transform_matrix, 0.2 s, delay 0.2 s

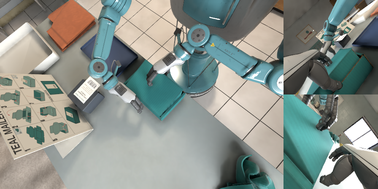R 595 -34 846, 13 27 -95, 3 96 27, 62, tips 15 8 124, 22 85 126, 4 86 125. L 446 -8 897, 28 -10 -96, -90 31 -30, 64, tips 15 -9 125, 21 -88 125, 4 -89 125. Base. Camera 633 161 1463, -14 -30 -94, -61 78 -15
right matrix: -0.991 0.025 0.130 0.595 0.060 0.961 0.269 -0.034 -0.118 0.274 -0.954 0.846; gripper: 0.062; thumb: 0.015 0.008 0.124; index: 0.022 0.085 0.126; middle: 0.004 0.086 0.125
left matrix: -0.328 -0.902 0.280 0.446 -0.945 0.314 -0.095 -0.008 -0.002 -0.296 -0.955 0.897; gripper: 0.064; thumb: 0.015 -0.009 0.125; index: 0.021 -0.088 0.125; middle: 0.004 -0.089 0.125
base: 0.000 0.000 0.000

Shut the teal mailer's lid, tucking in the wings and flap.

right matrix: -0.991 0.025 0.130 0.595 0.060 0.961 0.269 -0.034 -0.119 0.274 -0.954 0.845; gripper: 0.063; index: 0.021 0.085 0.125
left matrix: -0.328 -0.903 0.278 0.440 -0.945 0.314 -0.095 -0.009 -0.002 -0.294 -0.956 0.869; gripper: 0.048; thumb: 0.014 -0.013 0.125; index: 0.021 -0.083 0.126; middle: 0.004 -0.083 0.125
